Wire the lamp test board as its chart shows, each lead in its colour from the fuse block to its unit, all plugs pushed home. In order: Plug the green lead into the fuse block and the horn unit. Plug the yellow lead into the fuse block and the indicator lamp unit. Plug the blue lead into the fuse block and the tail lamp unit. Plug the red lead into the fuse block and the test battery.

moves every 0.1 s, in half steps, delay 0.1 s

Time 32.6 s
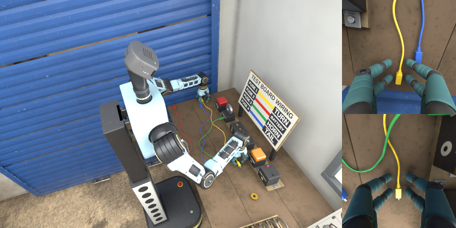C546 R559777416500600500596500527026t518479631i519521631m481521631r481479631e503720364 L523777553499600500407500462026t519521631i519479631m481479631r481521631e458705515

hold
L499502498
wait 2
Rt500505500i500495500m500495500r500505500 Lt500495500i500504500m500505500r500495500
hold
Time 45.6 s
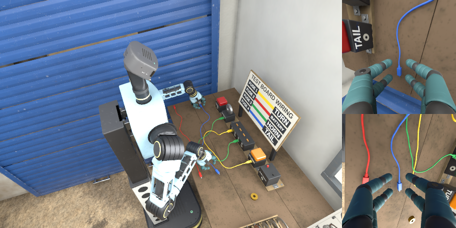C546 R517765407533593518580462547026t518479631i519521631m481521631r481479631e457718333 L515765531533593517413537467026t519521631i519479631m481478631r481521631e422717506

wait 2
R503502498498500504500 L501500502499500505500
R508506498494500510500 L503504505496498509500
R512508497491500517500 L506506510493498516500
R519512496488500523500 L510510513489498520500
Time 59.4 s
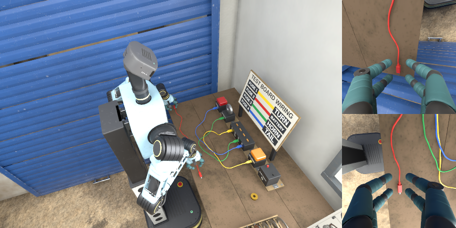C546 R497764407513598511596484523026t518479631i519521631m481521631r481479631e447717338 L463765534523595523406528479027t519521631i519478631m481479631r481521631e381698493

R512518488490500511500 L512510512486500515500
R517526485488498516500 L515516517480500521500
R522536482485498518500 L517522525473500525500
R522544482486498520500 L519528528470500529500
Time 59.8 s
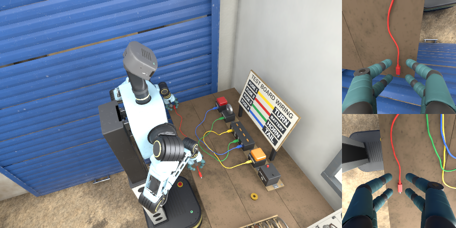C546 R499767405508600506597491524026t518479631i519521631m481521631r481479631e450719342 L464768535515598515404518477027t519521631i519478631m481479631r481521631e388700501

R517548485 L517534525474500527500
R508548491493500508500 L513540518482500520500
R503540494 L506542510488500512500
R500530496 L502536503
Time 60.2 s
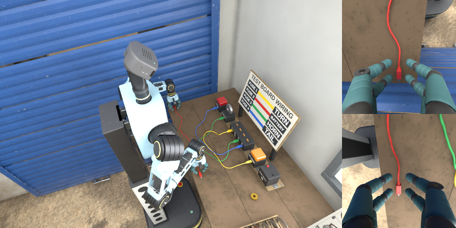C546 R502775403500600500597500525026t518479631i519521631m481521631r481479631e453721344 L467774539502600502403502475027t519521631i519478631m481479631r481521631e397702510

R500518496 L500524500
hold
hold
hold
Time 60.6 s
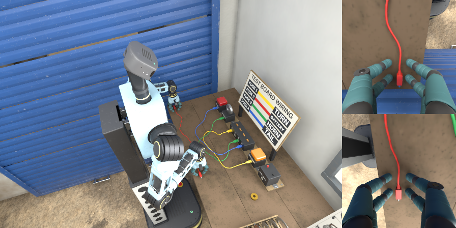C546 R501778403500600500597500525026t518479631i519521631m481521631r481479631e453721344 L467777540500600500403500475027t519521631i519478631m481479631r481521631e399703510

hold
Rt500505500i500496500m500495500r500505500 Lt500495500i500504500m500505500r500495500
hold
Rt500505500i500496500m500495500r500505500 Li500504500
Rt500505500i500496500m500495500r500505500 Lt500495500i500504500m500505500r500495500
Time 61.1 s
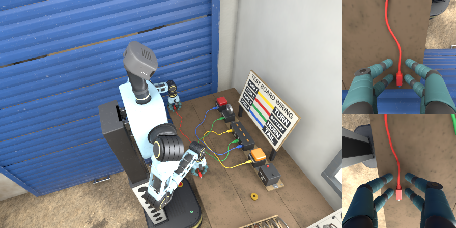C546 R501778403500600500597500525019t518483631i519518631m481518631r481482631e453721344 L467777540500600500403500475021t519518631i519481631m481482631r481518631e399703510

Rt500505500i500496500m500495500r500505500 Lt500495500i500504500m500505500r500495500
Rt500505500i500496500m500495500r500505500 Lt500495500i500504500m500505500
Rt500505500i500496500m500495500r500505500 Lt500494500i500504500m500505500r500495500
Rt500505500i500496500m500499500r500500499 Lt500495500i500504500m500501500r500499500
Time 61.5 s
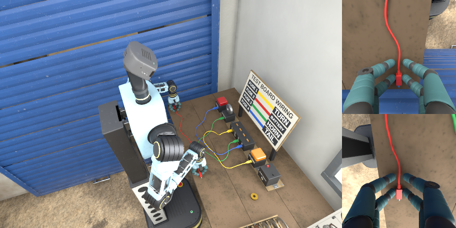C546 R501777403500600500597500525010t518488631i519514631m481514631r481487631e453721344 L467777540500600500403500476012t519514631i519485631m481486631r481514631e399703510

Rt500505500i500496501r500500499 Lt500495500i500504501r500500499
Rt500505500i500496501 Lt500494500i500504501
Rt500505500i500495500 Li500504500
Rt500506500i500494500r500500501 Lt500494500i500506500
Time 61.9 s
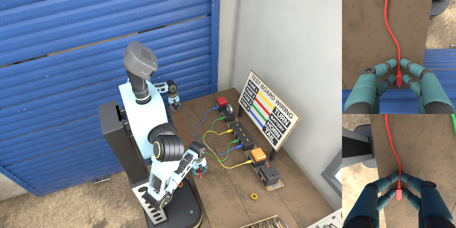C546 R501777403500600500597500525001t518493632i519510632m481514632r481486631e453721344 L467777540500600500403500475002t519507631i519489631m481486631r481514631e399703510

Rt500506499i500493499 Lt500494500r500501501
Rt500506499 Lt500494499i500507499
Rt500508496i500489495m500491497r500508497 Lt500497498i500504498
Rt500518490i500474486m500476488r500523488 Lt500487493i500519491m500516493r500484494
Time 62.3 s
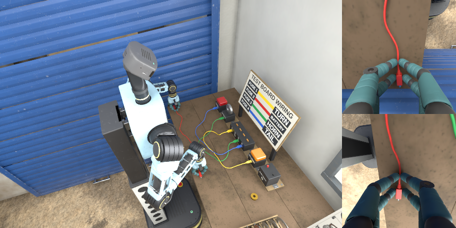C546 R501777403500600500597500525000t518494633i519510633m481514632r481485632e453721344 L467777539500600500403500476000t519506633i519490633m481486631r481515631e399703510

Rt500526483i500463474m500465478r500535478 Lt500478487i500532480m500530484r500471484
Rt500528481i500460470m500463474r500537475 Lt500471481i500540471m500537475r500463475
R500498500500498500500i500461471r500536476 L501494497
R502486499500496500500m500464475 L500480496501504502500
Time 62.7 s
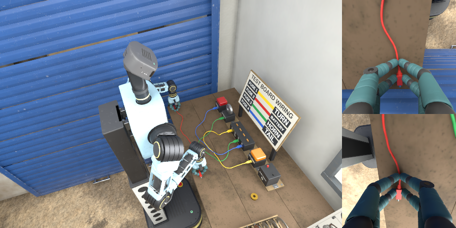C546 R501777403500600500597500525000t518495632i519509632m481511631r481489630e453721344 L467777540500600500403500475000t519505632i519491632m481490630r481513631e399703510

R504468500500492500500 L498454489503512501500t500473482
R512448500500486500500 L499428478502522499500
R523432500500476500500 L502410455502538499500
R538418498500462500500 L507398429500558500500
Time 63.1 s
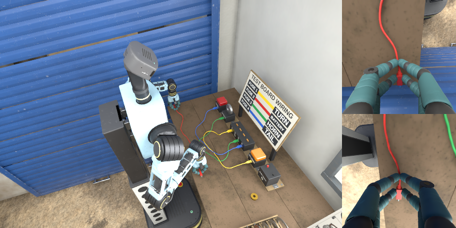C546 R503772403500600500595500530000t518495632i519509632m481511631r481489630e455722344 L467770538501600501402501483000t519504631i519492632m481490630r481513631e396700511

R547412493500448500500 L520402403502574499500
R549414485499436498500 L537412381504584495500
R550424475500430496500 L559432371506584490500r500465476
R558436469502426492500 L580450368507580484500
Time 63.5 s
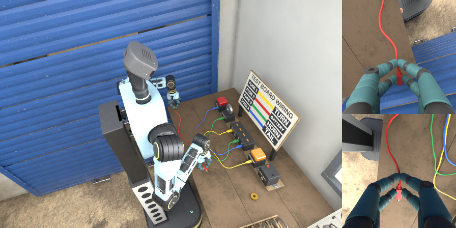C546 R509759402501600500583499555000t518495632i519508632m481511631r481489630e466724343 L471755523503600502402502521000t519503631i519493631m481490630r481513631e394694515

R567450463502424487500 L598466371509574479500
R582464462502426480500 L613480376511566475500e592536530
R594476459503430473500 L622488383514560473500e602564505
R603486458504434467500t500527482 L625496385517554469500e605582478
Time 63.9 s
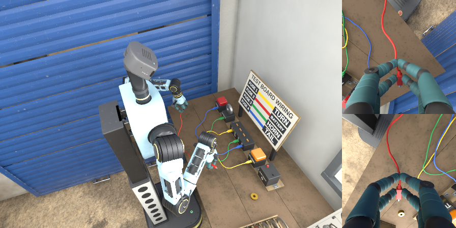C546 R521751397508600503554493584000t518495631i519508632m481511631r481489630e477721334 L487750504514599505418509557000t519503631i519493631m481490630r481513631e407698521

R611494456502436464500 L628500386519552468500e610584462
R615500456500438461500 L630504385520550470500e611580449
R617510450498438462500 L628508382520548475500
R616522441495436464500 L626514378520546479500
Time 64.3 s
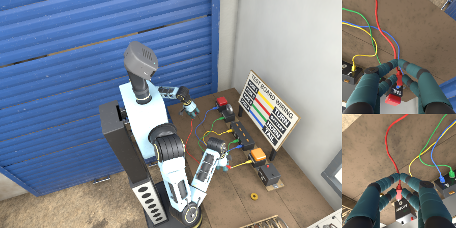C546 R539750391524596510519485597000t519496631i519508632m481511631r481489630e484714323 L507751487530595509439512578000t519503631i519493631m481490630r481513631e425711514

R601538434491438477500 L619522375519544489500
R578556431488444500500 L610532371515544503500
R559568438486456520500 L601546376508540518500
R553570453484468532500 L593560386499534538500
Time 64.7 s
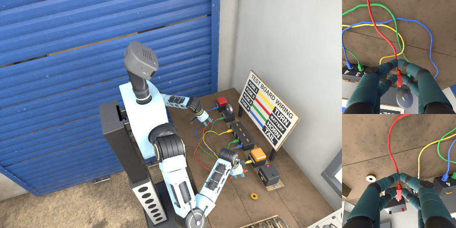C546 R554757382528595515485489598000t519496631i519508632m481511631r481489630e491706315 L526755468536593511459506591000t519503631i519493631m481490630r481513631e446718502

R553564472486478536500 L590566408493526548500
R557552490488486535500 L587562435489520548500
R552540502491492528500 L576550463489514541500
R543526507494496522500 L560536484489508529500
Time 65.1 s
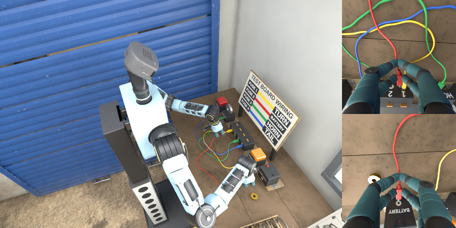C546 R563767377508599510475493597000t518496631i519507631m481511631r481489630e502708323 L541766455513599504471499596000t519503631i519493631m481490630r481513631e468715487

R527514507 L539522496492504518500
R513506506499498505500 L521510500
hold
hold
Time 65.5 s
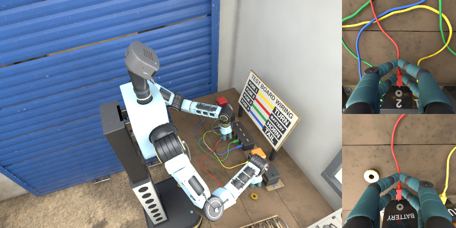C546 R568770378500600508474492596000t518496631i519506631m481511631r481489630e507709328 L547770454502600500474500596000t519503631i519493631m481490630r481513631e475711483

hold
Ri500464473
hold
hold
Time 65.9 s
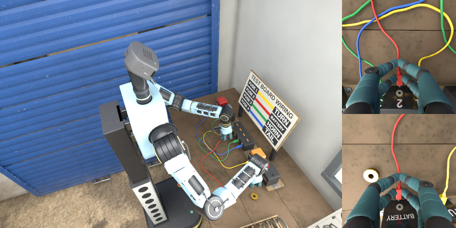C546 R568770378500600508474493596000t518496631i519506631m481511631r481489630e507709328 L548770454502600500474501596000t519503631i519493631m481490630r481513631e475711483

hold
R497496502 L496500505
hold
hold
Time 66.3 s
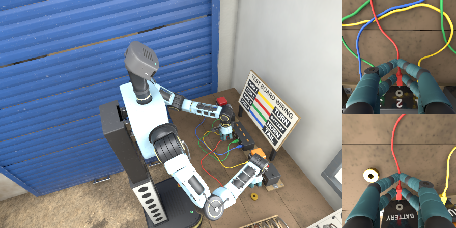C546 R568770378500600508474493596000t518496631i519506631m481511631r481489630e507709328 L547770454502600500474501596000t519502630i519493631m481490630r481513631e475711483

R497498502
hold
hold
hold
hold
hold
hold
hold
hold
hold
Rt500526483
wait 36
R506498503500496500500 L505498501501504502500
R515498505500494500500 L514496504500506504500
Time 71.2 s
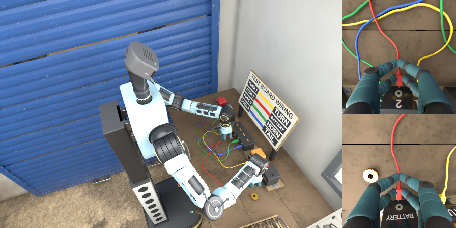C546 R568770378500600508474493596000t518496631i519507631m481511631r481489630e507709328 L547770454502600500474501597000t519502630i519493631m481490630r481513631e475711483

R522498506500492500500 L520494507500508507500
R525498506 L523496508
R522498506 L522496506
R518498508499498498500 L517498506
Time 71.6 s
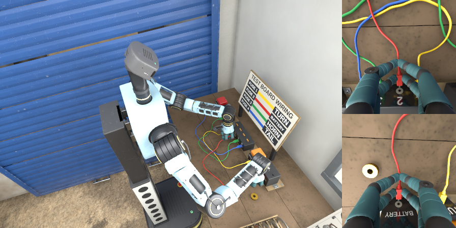C546 R571770379500600508470492595000t518496631i519507631m481511631r481489630e510709331 L551770455499600500477500597000t519502630i519493631m481490630r481513631e480708481

R516498507 L517496506
R516498507 L515498505
R516498504 L517498506
R519498505 L518498508
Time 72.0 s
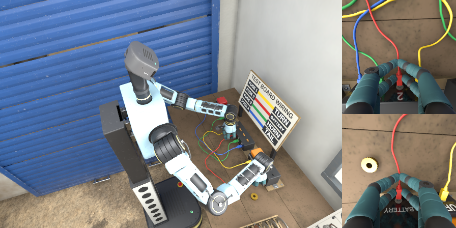C546 R574770380500600507470493595000t518496631i519507631m481511631r481489630e511709333 L553770455498600500478500597000t519502630i519493631m481490630r481513631e482706480

R523498508 L523498508
R524500509 L523500508t499475484
R523500508 L523500508
R523500508 L520502507
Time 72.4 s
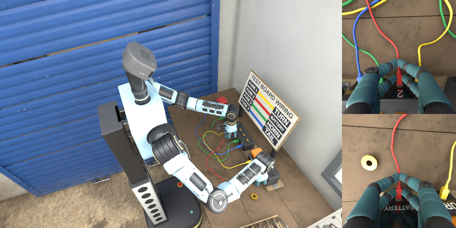C546 R575770380500600507469493595000t518496631i519507631m481511631r481489630e513708335 L555770456498600500478500597000t519502630i519493631m481490630r481513631e485703478

R517498506 L517498506
hold
R509498504 L510498506
R504498502 L504498502
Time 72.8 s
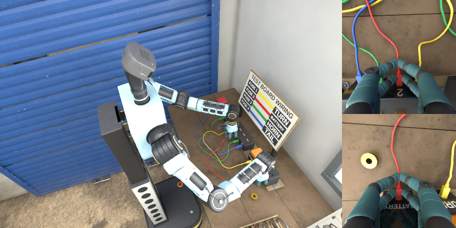C546 R576770380499600507469493595000t518496631i519507631m481511631r481489630e514708335 L555770456498600500478500597000t519502630i519493631m481490630r481513631e485703478

R496498500 L496500500
R490498499 L490498499
hold
R491498501 L491498501
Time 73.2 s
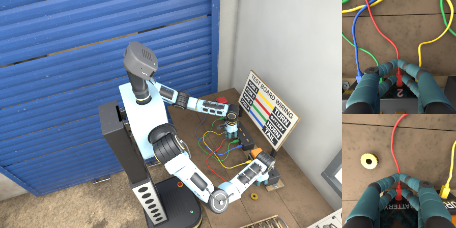C546 R576770380500600507469493595000t518496631i519507631m481511631r481489630e512708333 L555770456498600500478500597000t518502630i519493631m481490630r481513631e483705479

hold
hold
hold
Rt500525483i500464473 Lt500476484i500536473m500534477r500465477
